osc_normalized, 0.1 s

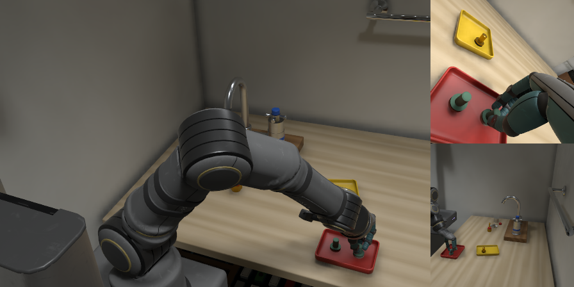R 357 -319 32, 4 -3 -100, 95 -32 5, 7, tips 13 28 104, 18 49 106, 4 46 105. Base. Camera -385 -404 763, 74 40 -54, 43 -90 -8

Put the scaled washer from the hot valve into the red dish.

[0.000, 0.000, 0.000, 0.000, 0.000, 0.000, 0.76, -0.001, -0.011, -0.001, 0.001, 0.011, 0.000, 0.000, 0.007, 0.000, 0.000, 0.000, 0.000]
